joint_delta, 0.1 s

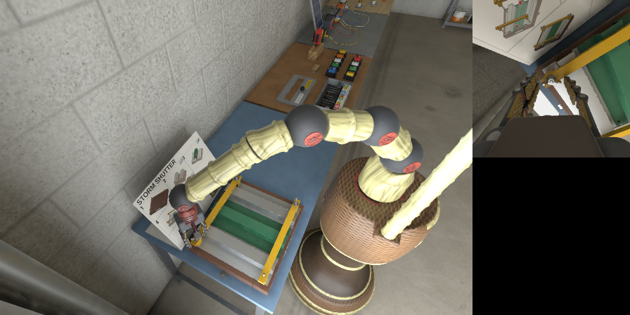R joints -41 44 22 60 0 53 72, 589 491 905, 0 0 -100, -50 -86 0, 58. Torso joints 259. Base. Camera 226 769 1834, 34 -57 -75, -87 -49 -3

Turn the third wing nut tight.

R500501499499500501260460 B500500500
